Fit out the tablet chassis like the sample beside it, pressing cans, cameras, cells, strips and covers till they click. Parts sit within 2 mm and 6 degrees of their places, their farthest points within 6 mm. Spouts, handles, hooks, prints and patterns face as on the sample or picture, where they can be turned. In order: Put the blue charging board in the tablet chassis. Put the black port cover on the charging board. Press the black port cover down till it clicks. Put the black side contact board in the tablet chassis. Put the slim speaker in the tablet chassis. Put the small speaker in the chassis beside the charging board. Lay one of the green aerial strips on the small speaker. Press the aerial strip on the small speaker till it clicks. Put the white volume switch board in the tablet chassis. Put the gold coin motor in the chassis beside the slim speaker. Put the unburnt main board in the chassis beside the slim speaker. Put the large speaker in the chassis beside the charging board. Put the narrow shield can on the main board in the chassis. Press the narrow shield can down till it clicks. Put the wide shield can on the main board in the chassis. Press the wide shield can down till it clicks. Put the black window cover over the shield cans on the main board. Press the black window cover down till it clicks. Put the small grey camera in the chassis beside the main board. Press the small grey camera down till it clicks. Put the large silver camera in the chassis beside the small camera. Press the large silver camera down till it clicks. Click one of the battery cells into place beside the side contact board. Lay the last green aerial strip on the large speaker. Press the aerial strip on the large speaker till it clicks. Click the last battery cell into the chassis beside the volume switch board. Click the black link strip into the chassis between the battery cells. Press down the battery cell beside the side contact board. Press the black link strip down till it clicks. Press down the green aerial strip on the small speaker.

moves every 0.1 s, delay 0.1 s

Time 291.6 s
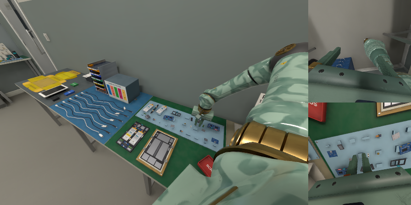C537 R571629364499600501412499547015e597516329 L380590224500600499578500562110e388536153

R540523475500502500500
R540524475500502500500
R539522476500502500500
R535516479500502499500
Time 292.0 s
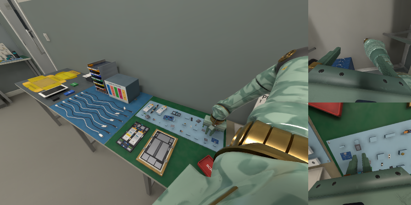C537 R588640354498600501413498550015e600518327 L380590224500600499578500562110e388536153

R528510483500502499500
R519510488
R511511493
R506508497
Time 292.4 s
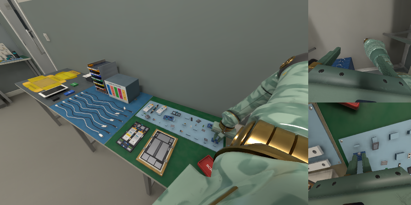C537 R598645348499600501415498552015e603521325 L380590224500600499578500562110e388536153

hold
hold
hold
hold
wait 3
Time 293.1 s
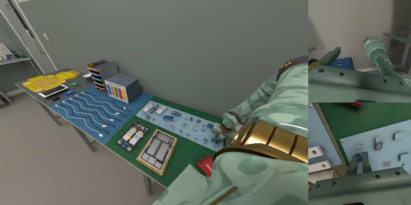C537 R599646347499600501415499552015e603523325 L380590224500600499578500562110e388536153

R499501503500501500500
R498502506499501500500
R499506504499501500500
R500509502
R500509500
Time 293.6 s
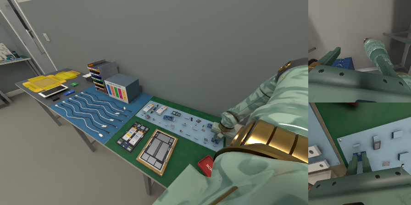C537 R599647349499600500415499553015e604525325 L380590224500600499578500562110e388536153

R500506500
hold
R500502500
hold
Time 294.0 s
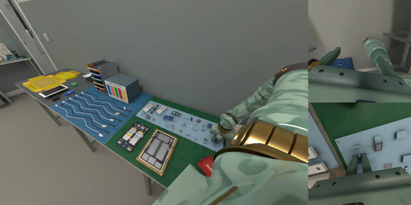C537 R598650349499600500415499553015e604528325 L380590224500600499578500562110e388536153

hold
hold
R500499499500500500493
hold
